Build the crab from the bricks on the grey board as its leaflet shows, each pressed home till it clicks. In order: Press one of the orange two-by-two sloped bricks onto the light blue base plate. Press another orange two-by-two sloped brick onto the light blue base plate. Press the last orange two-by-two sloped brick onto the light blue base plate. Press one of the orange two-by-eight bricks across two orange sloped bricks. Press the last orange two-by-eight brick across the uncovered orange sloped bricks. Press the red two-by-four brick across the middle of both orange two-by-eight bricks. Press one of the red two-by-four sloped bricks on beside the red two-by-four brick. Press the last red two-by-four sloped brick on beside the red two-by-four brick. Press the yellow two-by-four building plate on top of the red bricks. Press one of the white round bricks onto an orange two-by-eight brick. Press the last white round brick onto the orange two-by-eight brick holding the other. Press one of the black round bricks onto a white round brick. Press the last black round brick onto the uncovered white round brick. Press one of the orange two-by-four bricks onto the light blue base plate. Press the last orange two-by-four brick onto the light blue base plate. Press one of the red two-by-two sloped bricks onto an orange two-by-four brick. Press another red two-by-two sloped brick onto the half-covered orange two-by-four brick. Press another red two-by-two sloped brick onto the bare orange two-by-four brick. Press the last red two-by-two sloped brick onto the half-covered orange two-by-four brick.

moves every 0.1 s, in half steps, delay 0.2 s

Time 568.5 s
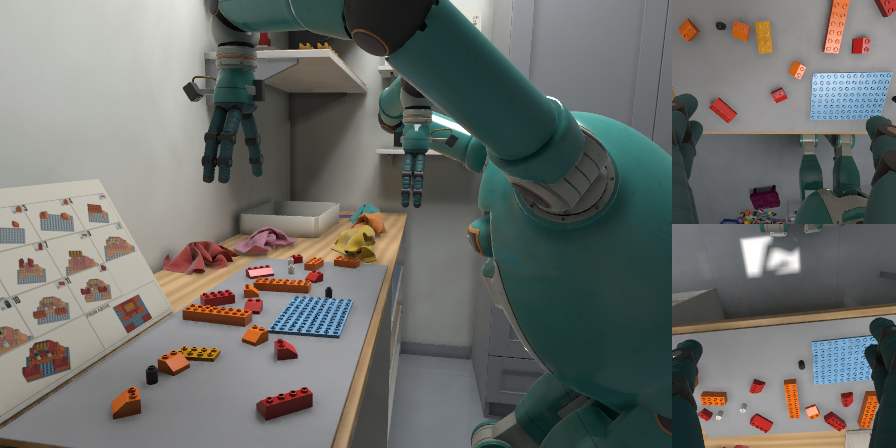C509 R541527499499600500477500403126t500425646i512574647m488574647e539481572 L464512432500600501522499597126t500575645i512426647m488426647e514466379

hold
B503503503
B510510511
B518518520
B524523525
B524523525
B518518519
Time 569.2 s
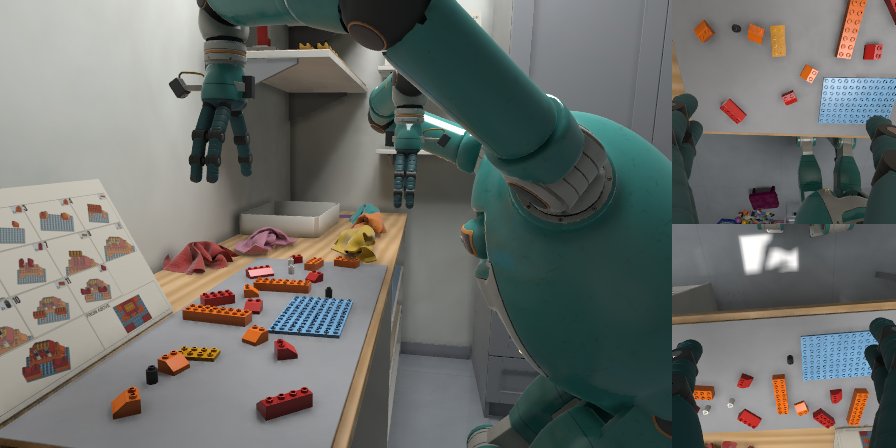C509 R531527491499600500482500402126t500425646i512574647m488574647e526481564 L458512420500600500517499598126t500575645i512426647m488426647e511466370

hold
hold
hold
hold
hold
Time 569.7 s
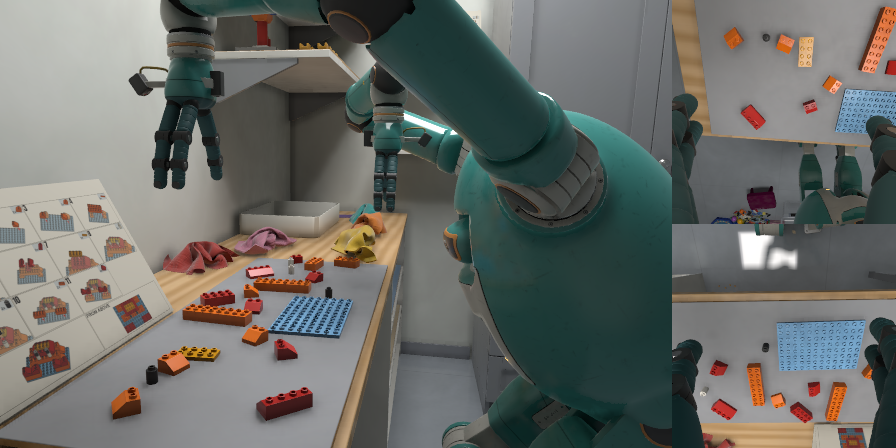C509 R525527485499600500485500401126t500425646i512574647m488574647e517481557 L454511412500600501514499599126t500575645i512426647m488426647e509466363

hold
hold
hold
hold
hold
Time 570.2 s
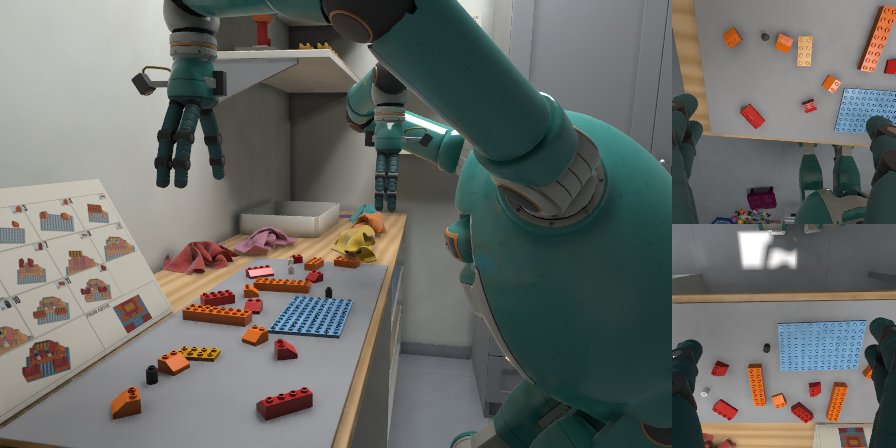C509 R525527485499600500485500401126t500425646i512574647m488574647e517481558 L454512411500600501514499599126t500575645i512426647m488426647e509466363

R492508510500498502500t500507500i500493500m500493500 L502512504500494498500t500492500i500508500m500508500
R480518524502496502500t500512500i500488500m500488500 L506528512500486498500t500488500i500512500m500512500
R454536552502492506500t500511500i500489500m500489500 L512556526500472494500t500489500i500511500m500511500
R432552578502486510500t500509499i500490499m500490499 L518578538500458490500t500491500i500511500m500511500
R420562596504482512500t500507500i500489500m500489500 L520592546500448488500t500493500i500511500m500511500
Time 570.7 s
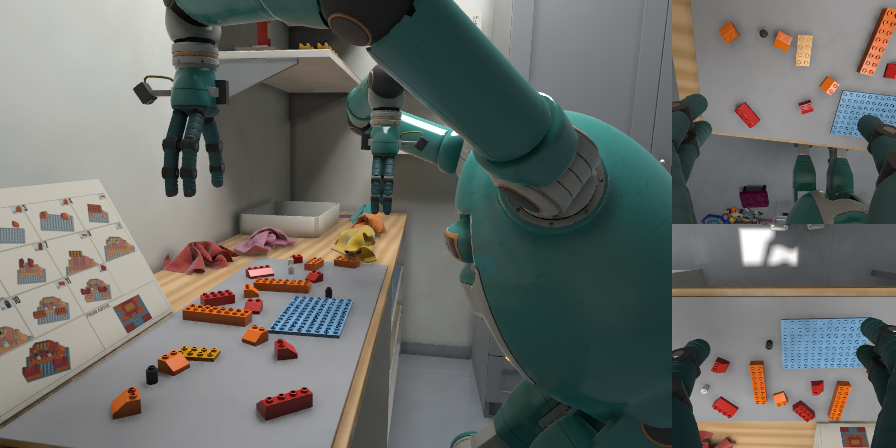C509 R518532493496600501490501401109t500437646i512562647m488562647e519485563 L456520415504600501499499600108t500563646i512438647m488438647e507467363

R414562602504482512500t500506500i500489500m500489500e564546580 L522596550502446490500t500494500i500511500m500511500e480516516
R412562604504482512500t500506500i500488500m500488500e570538574 L524596548504444490500t500494500i500511500m500511500
R412562604504482514500t500506500i500489500m500489500e568532562 L526594548506444490500t500494500i500511500m500511500
R412564602504482516500t500507500i500489500m500489500e562526550 L524596548506444488500t500493500i500511500m500511500
R410564602502482514500t500508500i500488500m500488500 L524596546508444490500t500492500i500511500m500511500
